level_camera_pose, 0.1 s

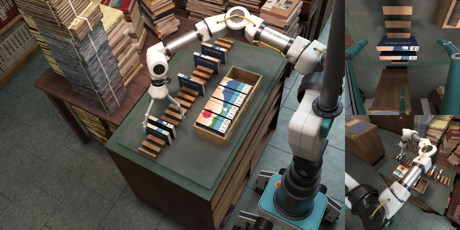R -247 1243 851, -15 96 -25, 49 -15 -86, 175, tips 0 -110 191, 95 55 192, -95 55 191. Base. Camera 1397, -12 81 57, 99 15 0
R438811463485596475549485414175t500500500i500500500m500500500 B500500500

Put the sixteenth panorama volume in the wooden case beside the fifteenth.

R432814460484595475549485414175i500501500m500499500
